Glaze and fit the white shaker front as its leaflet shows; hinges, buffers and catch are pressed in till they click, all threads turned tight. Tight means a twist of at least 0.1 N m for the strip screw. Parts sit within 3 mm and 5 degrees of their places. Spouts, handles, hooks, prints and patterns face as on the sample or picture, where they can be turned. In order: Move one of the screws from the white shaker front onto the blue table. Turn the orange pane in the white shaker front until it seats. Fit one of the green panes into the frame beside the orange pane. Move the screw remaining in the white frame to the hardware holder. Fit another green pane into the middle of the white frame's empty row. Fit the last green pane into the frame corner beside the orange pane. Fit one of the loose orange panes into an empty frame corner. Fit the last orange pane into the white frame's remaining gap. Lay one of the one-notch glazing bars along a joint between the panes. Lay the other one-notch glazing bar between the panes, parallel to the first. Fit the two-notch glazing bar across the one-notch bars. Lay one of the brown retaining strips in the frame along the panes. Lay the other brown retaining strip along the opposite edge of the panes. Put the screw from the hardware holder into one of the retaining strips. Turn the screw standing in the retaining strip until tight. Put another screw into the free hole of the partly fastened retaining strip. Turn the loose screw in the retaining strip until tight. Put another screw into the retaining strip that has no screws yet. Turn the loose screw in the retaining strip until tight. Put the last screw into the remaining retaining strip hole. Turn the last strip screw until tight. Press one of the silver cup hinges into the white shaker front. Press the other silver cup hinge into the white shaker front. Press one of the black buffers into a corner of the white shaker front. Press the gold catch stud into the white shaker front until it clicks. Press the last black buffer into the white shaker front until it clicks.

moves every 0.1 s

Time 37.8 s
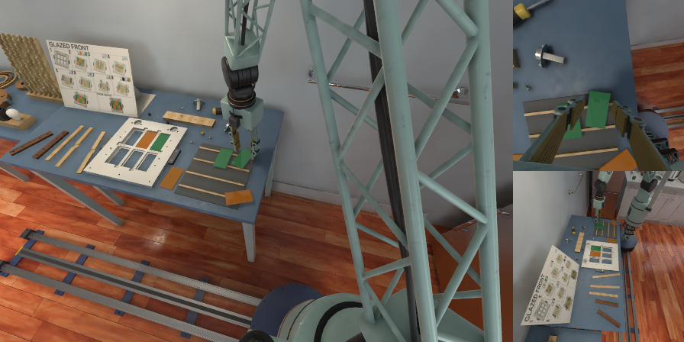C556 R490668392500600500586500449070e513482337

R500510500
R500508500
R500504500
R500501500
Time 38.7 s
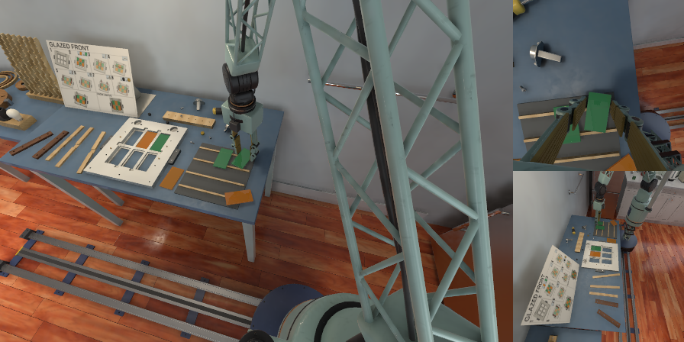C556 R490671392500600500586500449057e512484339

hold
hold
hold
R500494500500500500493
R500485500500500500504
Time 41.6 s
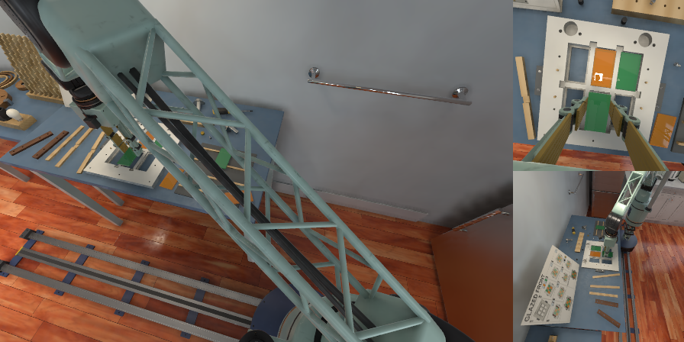C556 R371668392501600500597499476055e447523326

hold
hold
R500501500
hold
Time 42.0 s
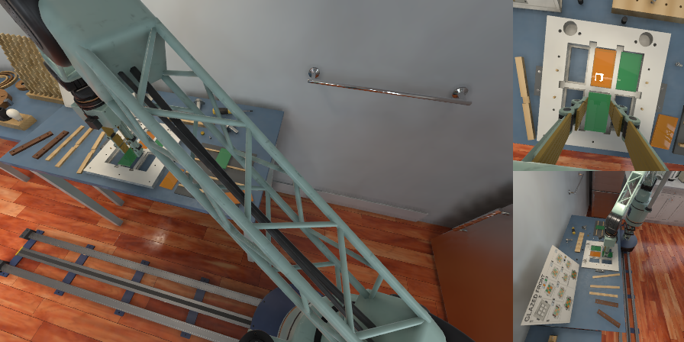C556 R371668392500600500597500476055e447522326

hold
R500504500
R500507501
R500508501
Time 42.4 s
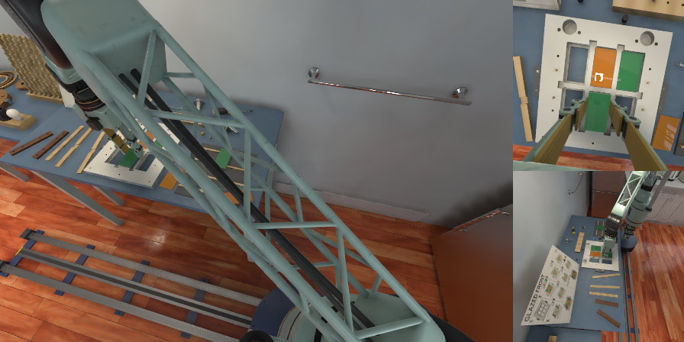C556 R371670392500600500597500476055e447524326

R500506500499500501500
R500505500
R500504500
R500502500
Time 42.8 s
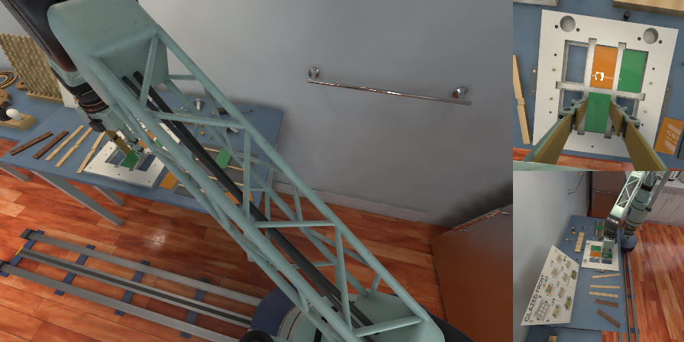C556 R371672392500600499597500476055e447525327

hold
hold
R500501500500500500514
hold
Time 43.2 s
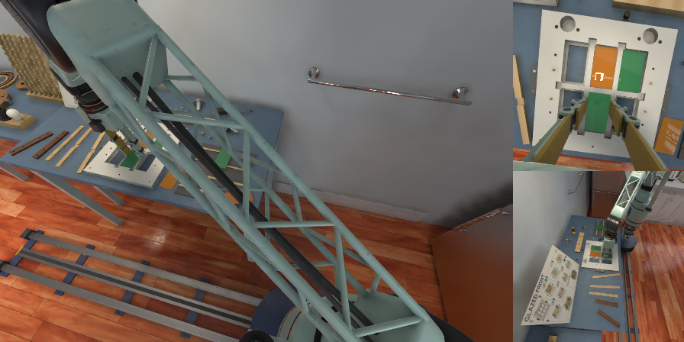C556 R371672392500600500597500476055e446525327

hold
hold
hold
hold
R500495500
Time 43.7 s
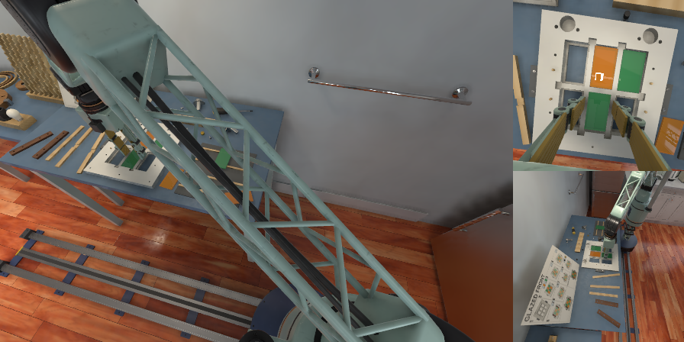C556 R371672392500600500597500476070e447525327

R500486500
R507476500
R517469499
R533473498
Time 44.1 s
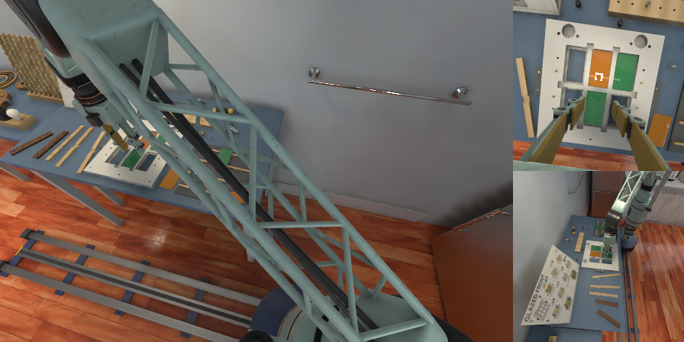C556 R373665392500600500597500476070e451517325

R548485497
R557497498
R559500497499501499500
R560500497
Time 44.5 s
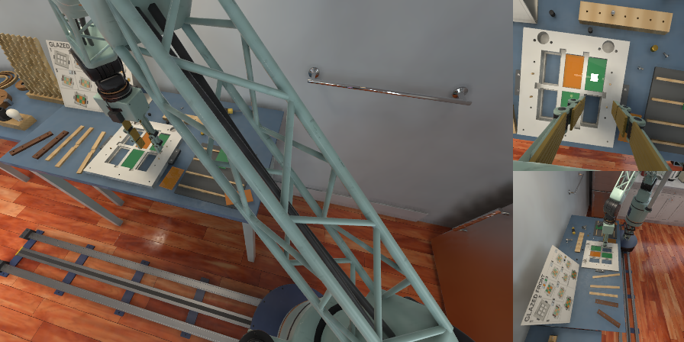C556 R394660391498600500597502476069e464502325

R560500497
R560500497
R560500497
R560500497
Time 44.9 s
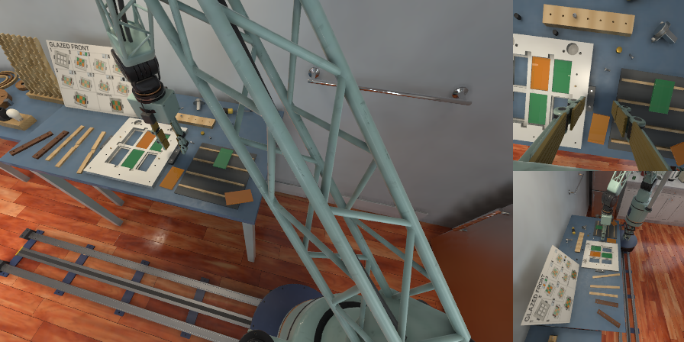C556 R420660390498600501597502475070e478491326

R560500497499501498500
R560500497
R559500498
R557501497
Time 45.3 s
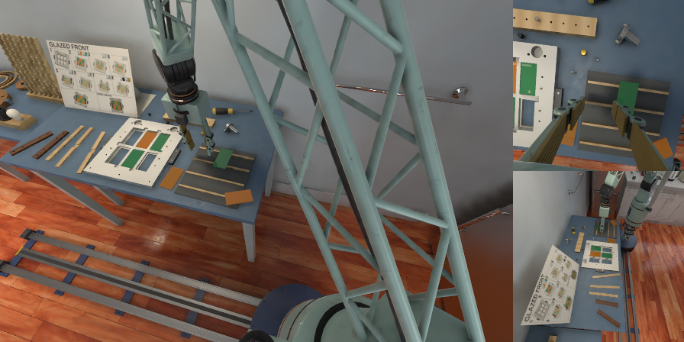C556 R446660388498600500597502474069e492483327

R552500497
R539503498
R523509500
R509511501
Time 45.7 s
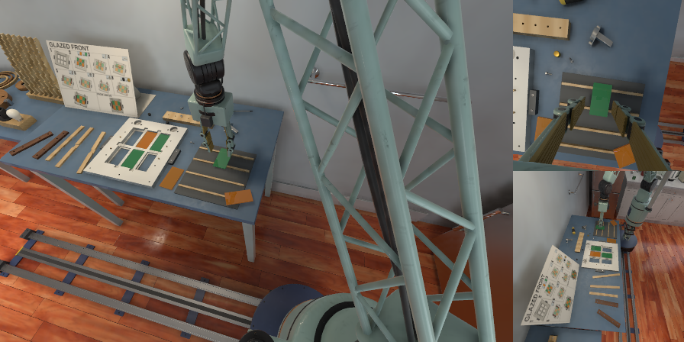C556 R466661388498600500597502474070e501480329

R502506500
hold
hold
hold
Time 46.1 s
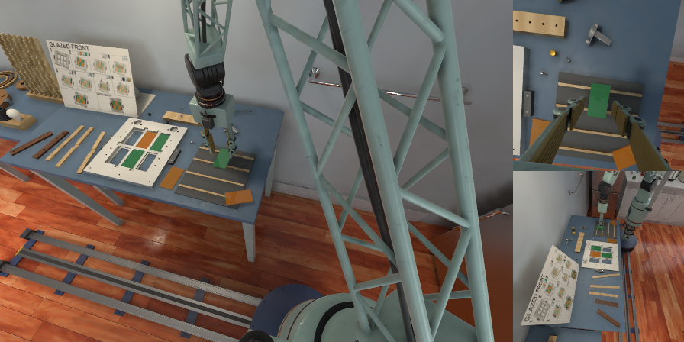C556 R467663387499600500597500474069e500481330

hold
R500508501
R500515501501501500500
R500518501
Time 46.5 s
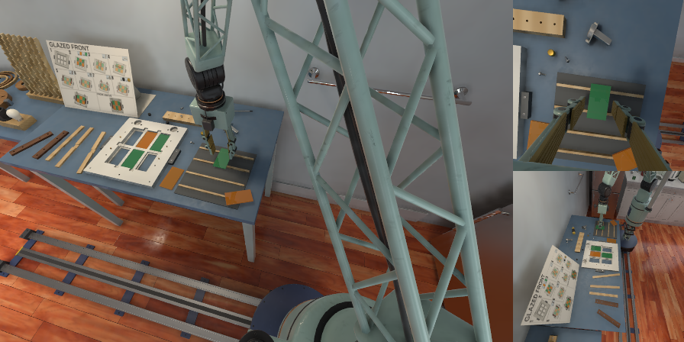C556 R467665388500600500597500474069e499483331

R501514499
R500511500500500500500
R500508500
R500504500
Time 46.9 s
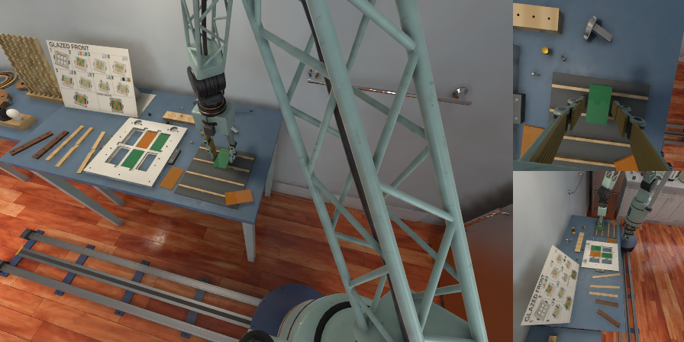C556 R467671388500600500596500473070e498486334

hold
hold
hold
R500501500500500500480
hold
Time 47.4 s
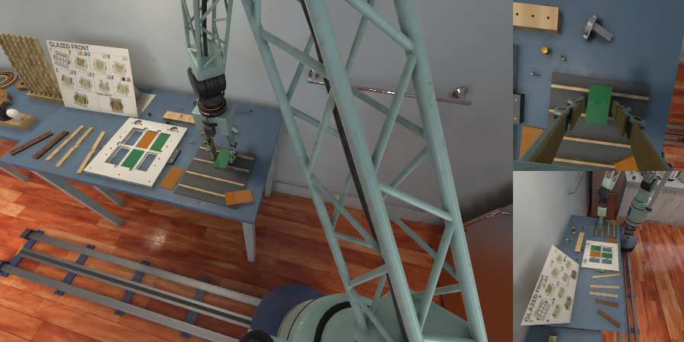C556 R467671388500600500596500473070e498486334

hold
hold
hold
hold
R500498500500500500493
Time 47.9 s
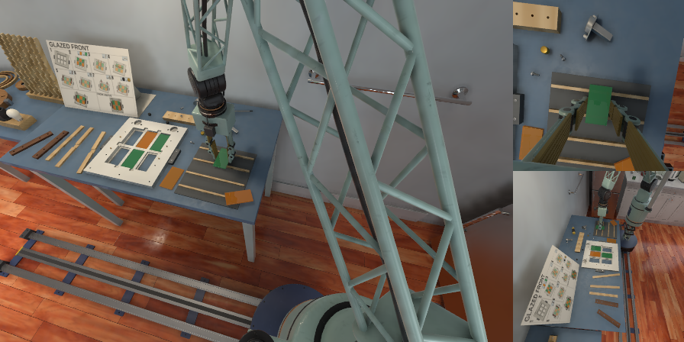C556 R467672388500600500596500473055e498486334

R500489500500500500504
R497480501
R482478505
R464482511500500501500
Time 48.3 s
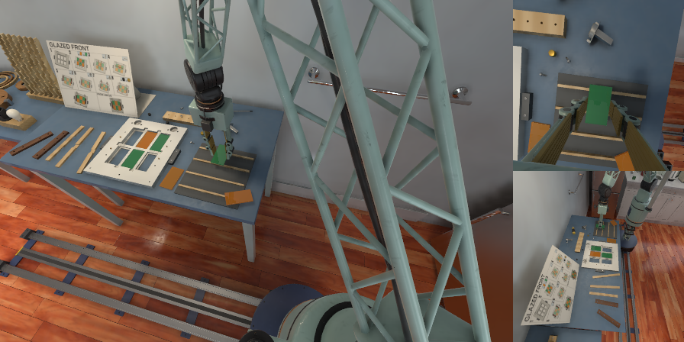C556 R463665389499600501596501473055e498483331

R450490515500499501500
R442497517501499502500
R439500518501500503500
R439501519501500504500
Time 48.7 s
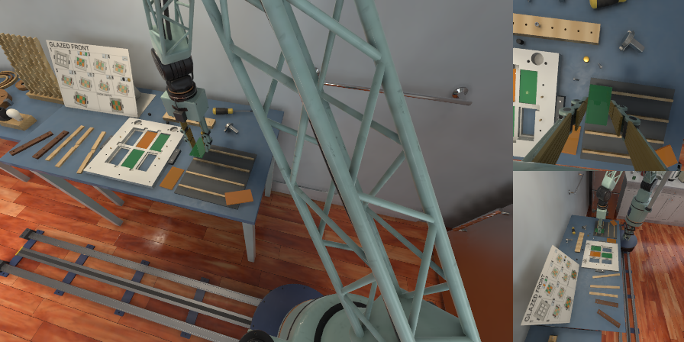C556 R440662395499600500596500474055e487490331

R438500519502499505500
R438501519
R439500518502500504500
R439501518502500505500
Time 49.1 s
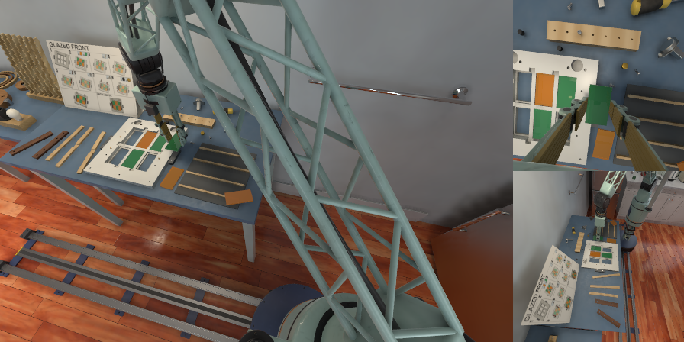C556 R414662403497600500597503474055e474501333

R439501518
R439501519502499505500
R438501519
R439501519502500505500
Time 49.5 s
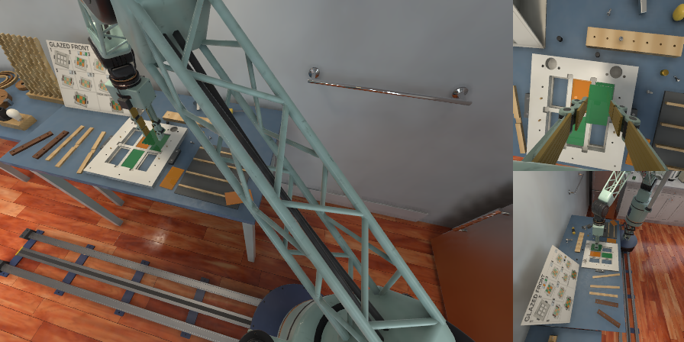C556 R387662411494600500597506475055e461517336

R440501518503500505500
R445502517
R456505513502499504500
R470510510
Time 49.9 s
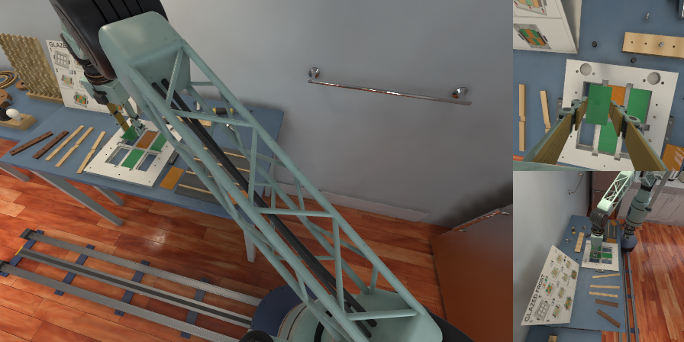C556 R366662417492600501597508476055e450536338

R484513506
R494516503501500503500
R500511501
hold
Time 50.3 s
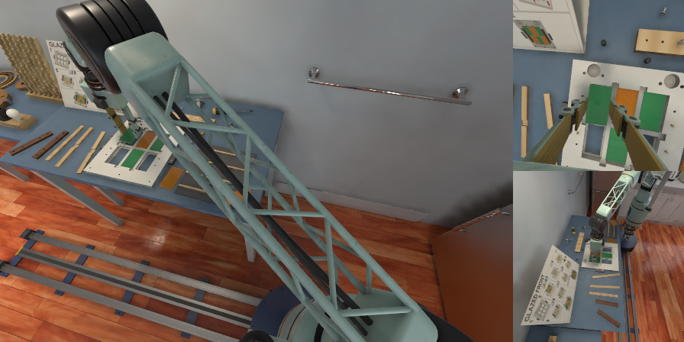C556 R360668419489599502596512476055e448542339

hold
hold
R500504500
R500507500500501500500
